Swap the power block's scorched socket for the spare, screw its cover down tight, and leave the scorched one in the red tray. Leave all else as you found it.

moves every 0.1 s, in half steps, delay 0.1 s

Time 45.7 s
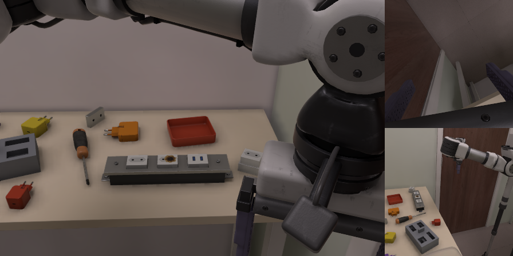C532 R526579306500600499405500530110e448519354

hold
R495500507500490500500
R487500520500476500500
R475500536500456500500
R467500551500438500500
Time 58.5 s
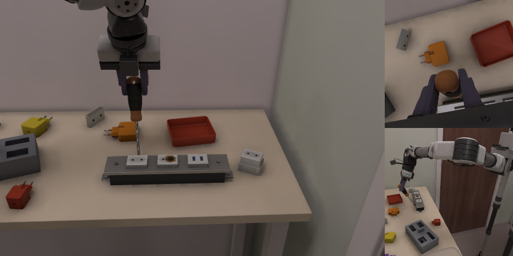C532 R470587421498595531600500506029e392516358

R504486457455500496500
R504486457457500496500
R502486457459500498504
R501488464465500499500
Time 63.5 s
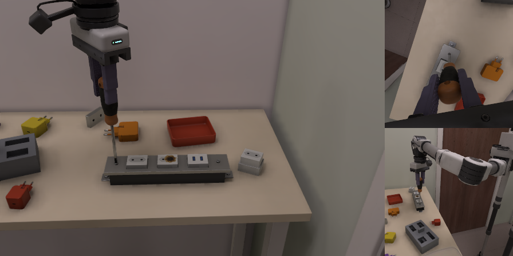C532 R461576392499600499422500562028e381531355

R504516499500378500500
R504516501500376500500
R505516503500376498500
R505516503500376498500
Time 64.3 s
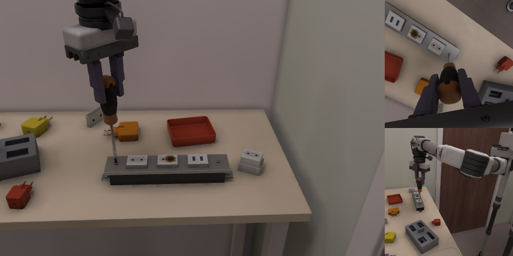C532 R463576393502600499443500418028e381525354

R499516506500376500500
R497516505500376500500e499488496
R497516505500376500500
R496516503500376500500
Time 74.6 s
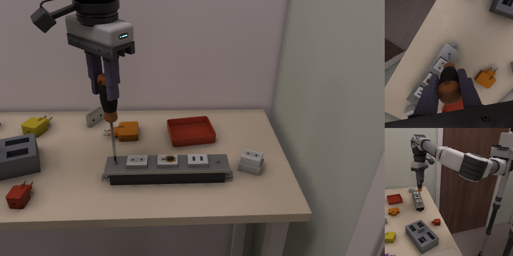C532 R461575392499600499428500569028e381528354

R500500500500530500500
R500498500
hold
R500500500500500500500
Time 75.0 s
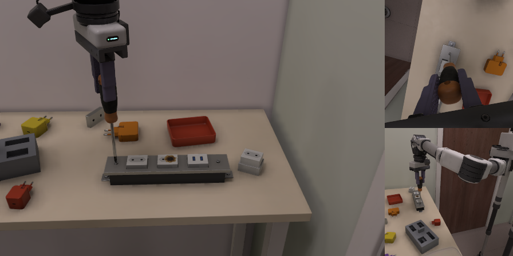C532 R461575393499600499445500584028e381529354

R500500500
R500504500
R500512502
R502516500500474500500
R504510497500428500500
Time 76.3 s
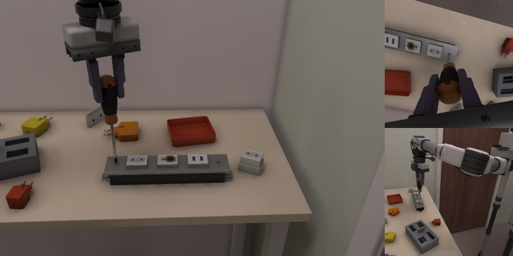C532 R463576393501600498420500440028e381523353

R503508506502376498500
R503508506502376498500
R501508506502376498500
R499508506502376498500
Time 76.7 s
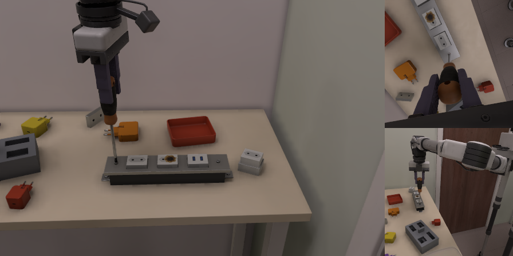C532 R463576393501600500494500400028e381518352

R499508506502376498500
R497508505502376498500
R497508505502376498500e499490496
R494508503502376498500e500496498
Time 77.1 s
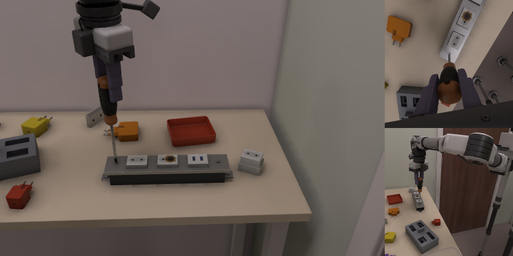C532 R463576394501600501573500432028e382511351

R494508503500376500500e500504502
R494508501500374500500e498508502
R494508501500374500500e502496500
R494508499500376500500e498502500
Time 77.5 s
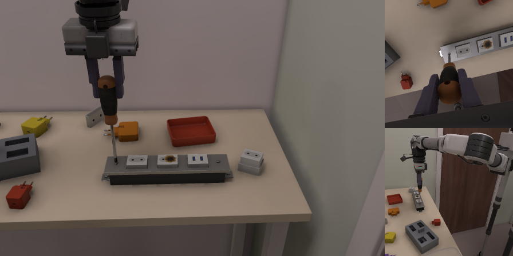C532 R462576395500600502599500513028e382511351

R496508499500402500500e496512503
R498508498500448500500e496514503
hold
hold
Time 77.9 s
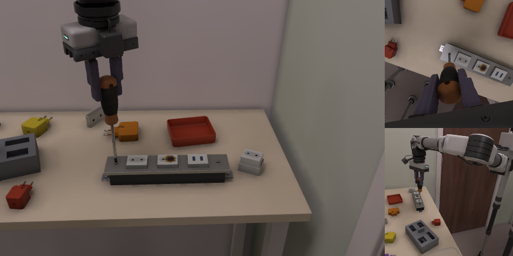C532 R461576394499600501578500563028e382512351

hold
R498498500
R500490500500508500500
R500488500500548500500
R502492502500592502500
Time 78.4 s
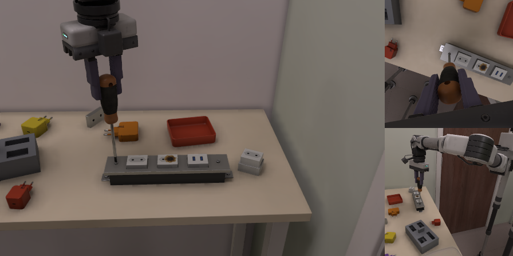C532 R461575394499600502581500559028e382512350

R504498501500616502500
R506500501498622500500
R504500499498622500500
R504500499500622500500
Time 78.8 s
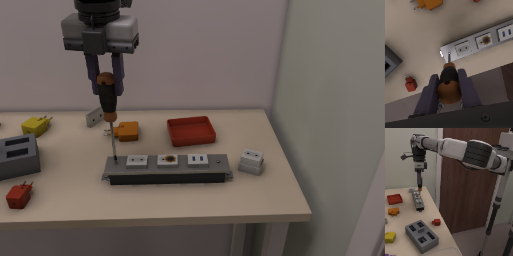C532 R462575395500600501598500481028e381517352

R504500497500622500500
R504500497500622500500
R504500497500622502500
R503500495500624502500e501530508
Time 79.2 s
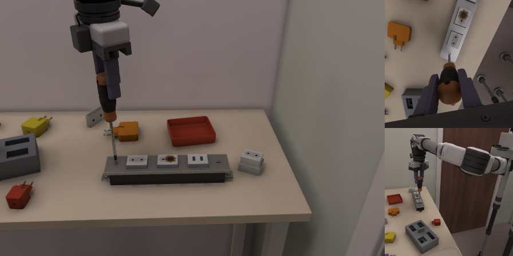C532 R463575394502600501549500413028e380522353

R501500494498624502500
R499500494498622500500
R499498496500622500500
R499500496500622500500
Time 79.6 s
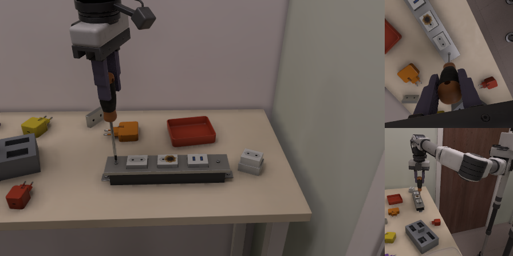C532 R463575393502600499464500407028e381528354

R497500496500624502500
R495500497500624502500e500488498
R495500497500622502500
R496500499498622502500
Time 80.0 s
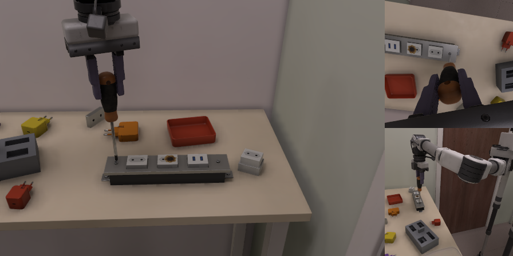C532 R463575392501600498405500468028e381529355

R496500501498622502500e500498500
R494500501500622502500e497478494
R494498501500622500500
R496500503500616500500
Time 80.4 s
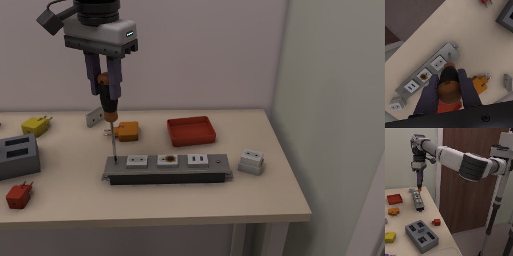C532 R462575392499600499415500552028e381528354

R498500502500576500500
R500500500500530502500
hold
hold
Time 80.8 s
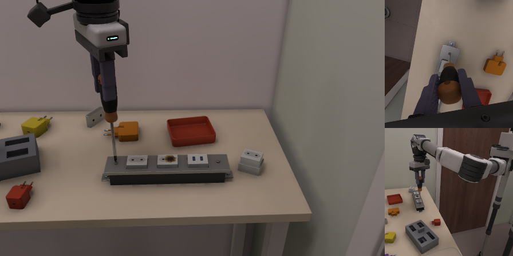C532 R461575393498600499446500584028e381529354

R500500502
R500502502
R500510502
R500516500500494500500
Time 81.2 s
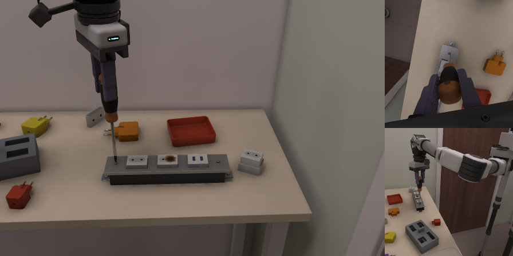C532 R461575393498600499445500584028e381529355

R502512498500454498500
R504508497500410498500
R506508497500386498500
R506508499500382498500
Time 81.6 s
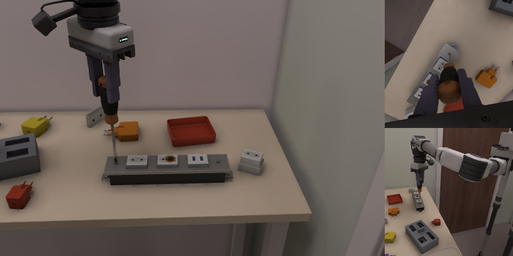C532 R462576393499600499416500555028e381528354

R506508499500382498500
R506508501500382498500
R506508501500382498500
R506508501502388498500
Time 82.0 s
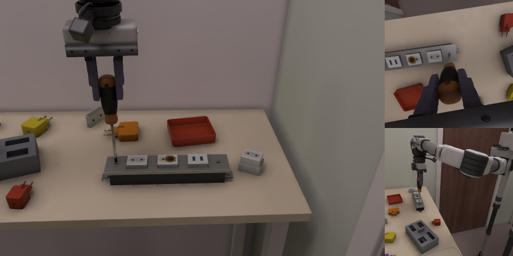C532 R463576393500600498403499475028e381524354

R504508501502426498500
hold
hold
hold
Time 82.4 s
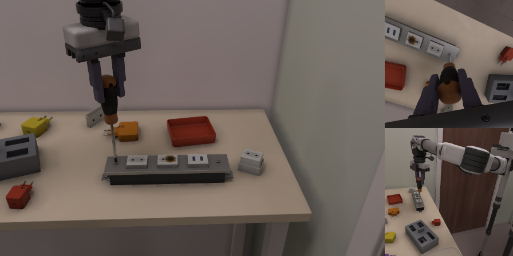C532 R463576393500600499422499437028e381522353

R502498500
R502488500500506498500
R500488500500546498500
R498492498500590500500
R496500499500612500500
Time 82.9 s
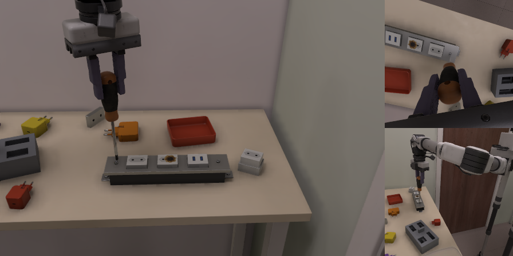C532 R463575393501600499411500455028e381522353

R496500499500616502500
R494500499500616502500
R494500501500618502500
R496500503500618502500
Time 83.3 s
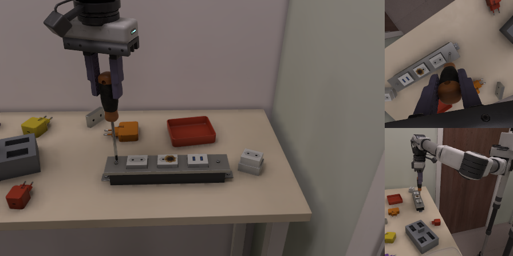C532 R462575392500600499406500535028e381526354

R496500503498610502500
R498502502498570500500
R498500502500528500500
R500500500
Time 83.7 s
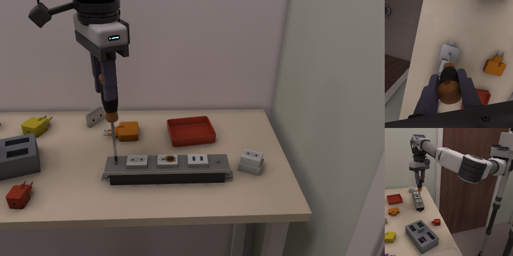C532 R461575393499600499445500583028e381529355

hold
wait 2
R500502498
R500508498
R500516498500494500500
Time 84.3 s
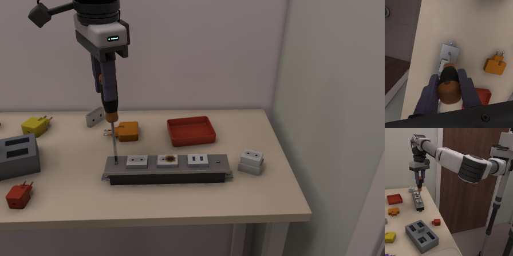C532 R462575393499600499445500584028e381529355

R502512498500454500500
R504510497500410498500
R504510497500388498500
R504510499500382498500
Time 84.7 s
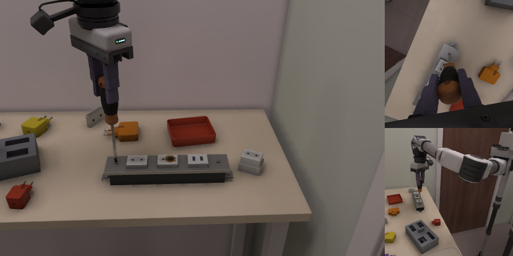C532 R462576392499600500422499563028e381529354

R506510499500382498500
R506510499500382498500
R504510501500382498500
R504510501499380496500
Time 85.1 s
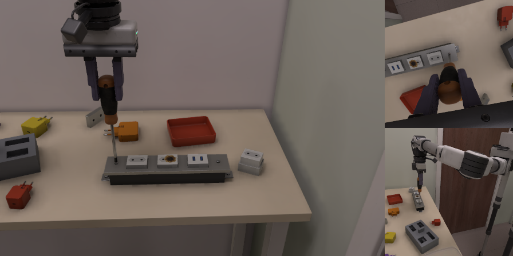C532 R462576392500600499401500485028e381525354

R505510503500380498500
R505510503500382498500
R503510504500382498500
R501510504500382498500
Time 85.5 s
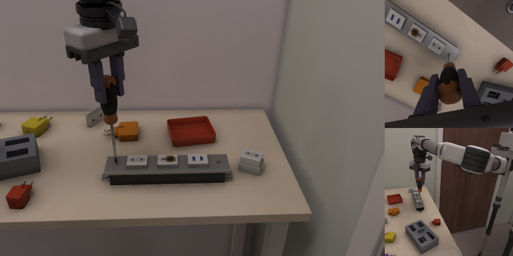C532 R463576393501600499445500417028e381521353

R501510504500380498500
R501510504500380498500
R499510504500380498500
R499510504500382498500
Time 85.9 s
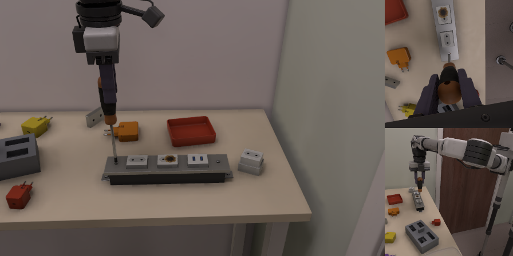C532 R463576394501600501535501407028e382513351

R496510503500382498500
R496510503500382498500e500500500
R496510501500380498500e498508502
R496510501500380498500e500504502
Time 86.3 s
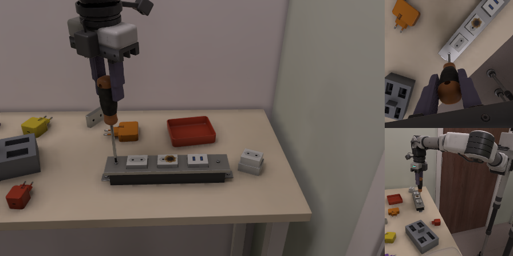C532 R463576394501600502589500454028e382510350

R496510499500380498500e498510502
R496510499500382498500e498504500
R495510497498382498500e500498498
R495510497498382498500e498510502
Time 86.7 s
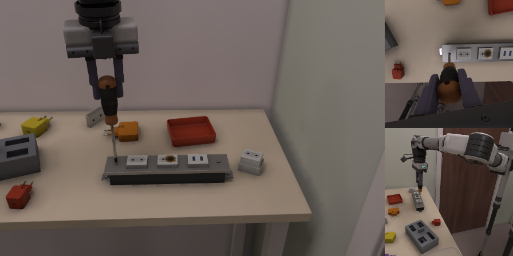C532 R462576394499600502593500536028e382511350

R497510494498380498500e498506500
R497510494498380498500e501488496
R499510494500382498500
R501510494498390498500
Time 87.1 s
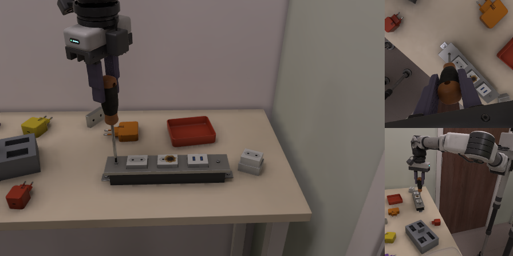C532 R461576394499600501536499593028e382509350

R501510496498428498500
R502510498498470498500
hold
hold
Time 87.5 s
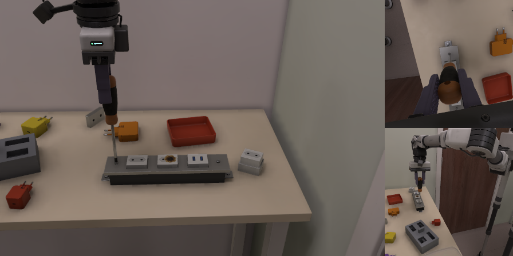C532 R461576393498600501484499599028e384505348

R500492498
R502476498498504498500e492514503
R510470499498530500500e496534515
R518478501500560500500e507534521
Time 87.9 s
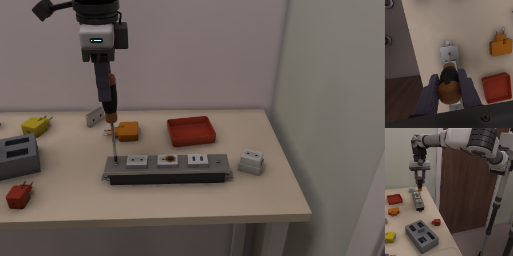C532 R461574393499600500485500599028e383505348

R529490504500588500500e515528522
R533494504500602500500e519526524
R535498503500610502500
R535500503500612502500
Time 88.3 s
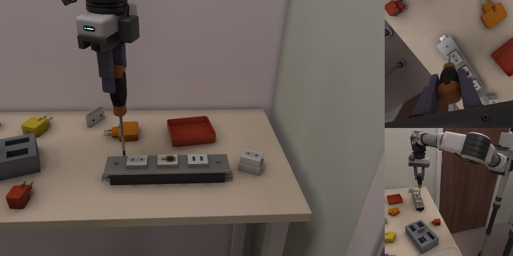C532 R466571393499600500540500592028e385512353

R533500504500612500500
R535500503500610500500e523516519
R535498503500610500500e525510517
R535498503500612500500
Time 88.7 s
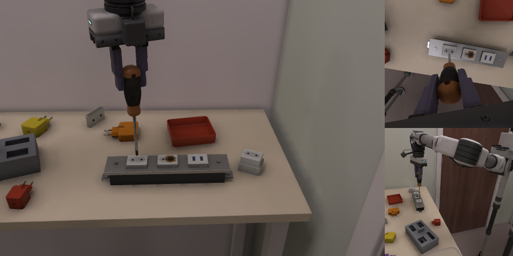C532 R474571394499600501596500526028e392517358

R533500504500612500500
R535500503500612500500
R535500501500612502500
R535498501500612502500
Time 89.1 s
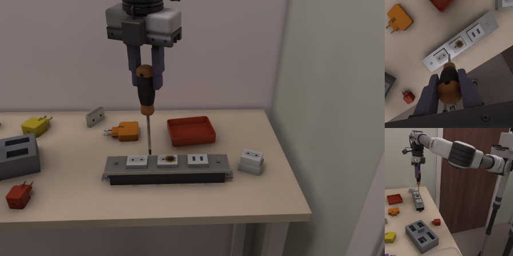C532 R481571395501600501591500458028e396520361

R535498503500612500500
R535498503500610500500
R533500502500610500500
R535500501500612502500
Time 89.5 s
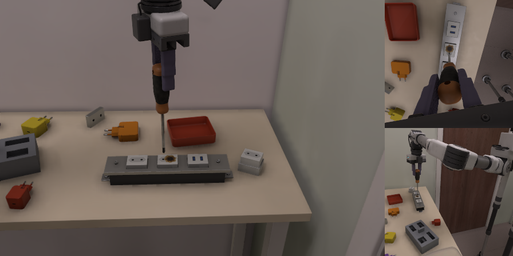C532 R489571395501600501524500403028e403524365

R535498503500612502500
R535498503500612502500
R533498504500612500500
R533500502500612500500e534518511
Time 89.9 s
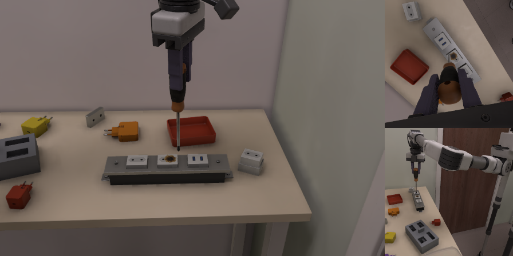C532 R496571395501600500447500415028e410526368

R533500502500612502500
R535500501500612502500e535498507
R535498503500612500500e535490505
R533498504500612500500e533502505
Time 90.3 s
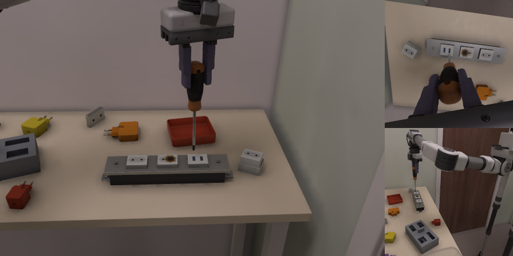C532 R502571396500600499405500470028e416528369

R533500504500612502500
R535500503500612502500
R533498502500608502500
R531498502500602500500
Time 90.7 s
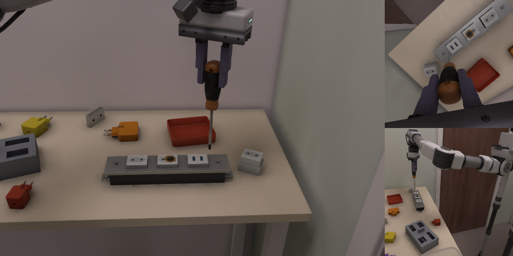C532 R509571396499600499412500547028e424528370

R525498503500582500500
R516500502500558500500
R508500501502530500500
hold
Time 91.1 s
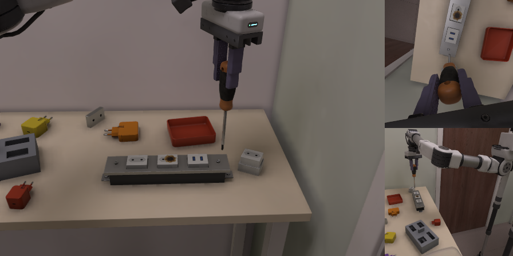C532 R514570397499600499454500589028e429529371

R500498500500502500500
hold
hold
R489510493
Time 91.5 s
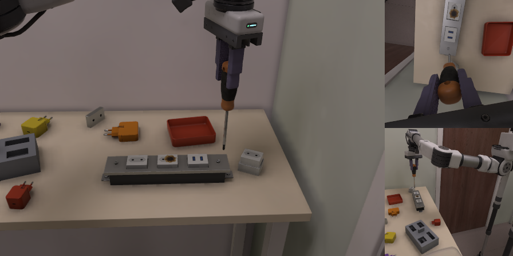C532 R514570397499600499458500591028e430529371

R480522489
R485524492
R495518497
R500520500
